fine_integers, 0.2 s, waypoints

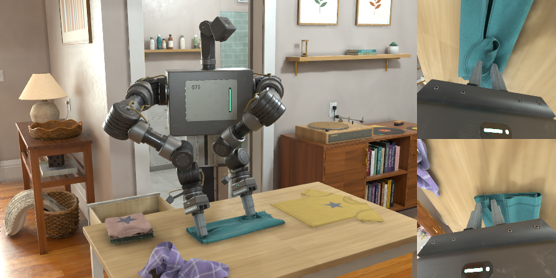R 530 -97 828, 43 16 -89, -84 -30 -46, 21. L 394 103 835, 43 15 -89, -84 -29 -46, 20. Base. Camera 1910 -262 1445, -97 13 -21, 14 99 -1
53019,-9701,82769,-22268,15699,-3813,2055,39416,10279,83489,-22201,15796,-3819,2015,0,0,0

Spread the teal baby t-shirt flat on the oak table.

52673,-9783,83005,-22507,15862,-3581,2371,39067,10295,83639,-22486,15978,-3595,2447,13,0,2
